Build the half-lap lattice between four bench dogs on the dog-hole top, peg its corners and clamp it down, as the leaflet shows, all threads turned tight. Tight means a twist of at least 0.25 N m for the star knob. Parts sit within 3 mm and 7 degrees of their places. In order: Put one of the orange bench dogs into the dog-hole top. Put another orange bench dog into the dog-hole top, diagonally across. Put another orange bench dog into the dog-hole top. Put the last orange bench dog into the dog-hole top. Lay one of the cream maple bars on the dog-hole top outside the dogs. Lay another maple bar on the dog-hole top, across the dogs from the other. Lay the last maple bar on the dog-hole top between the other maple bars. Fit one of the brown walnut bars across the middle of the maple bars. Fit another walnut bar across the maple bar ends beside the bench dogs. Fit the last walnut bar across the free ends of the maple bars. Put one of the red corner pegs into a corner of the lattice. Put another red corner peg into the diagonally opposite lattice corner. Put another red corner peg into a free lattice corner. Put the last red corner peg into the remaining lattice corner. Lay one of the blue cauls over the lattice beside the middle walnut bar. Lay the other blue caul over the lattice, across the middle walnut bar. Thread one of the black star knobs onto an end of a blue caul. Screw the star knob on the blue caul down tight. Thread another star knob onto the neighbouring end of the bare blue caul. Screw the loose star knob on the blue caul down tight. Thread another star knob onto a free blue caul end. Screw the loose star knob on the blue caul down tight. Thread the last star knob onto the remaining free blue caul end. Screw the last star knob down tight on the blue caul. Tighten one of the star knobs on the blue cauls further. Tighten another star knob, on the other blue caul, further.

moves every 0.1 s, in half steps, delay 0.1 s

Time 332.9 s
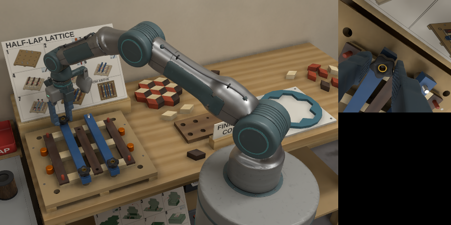C538 R411748561500600500574500567039e486643517

R504494498
R506494497500506500491
R508494491500542500500
R510494485500582500500
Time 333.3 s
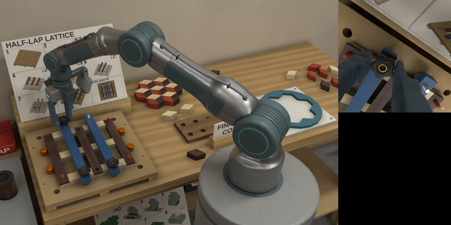C538 R411748561500600500578500563039e486643517

R510494482500600500500
R506494481499602502500
R503494480500602502500
R499494480498602502500
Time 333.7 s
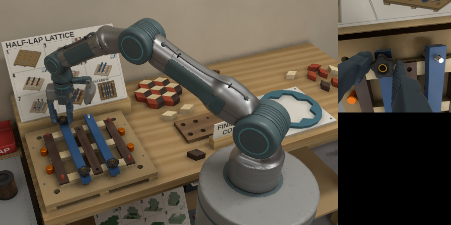C538 R412748557500600500600500495039e486640516

R495494482498604502500
R494494483499604503500
R491494485499602503500
R489494488500602503500
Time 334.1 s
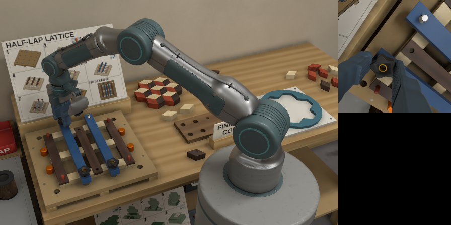C538 R411748554500600500568500427039e485639514

R486494492500602503500
R485494495499604502500
R486494498499604502500
R486494501500600502500
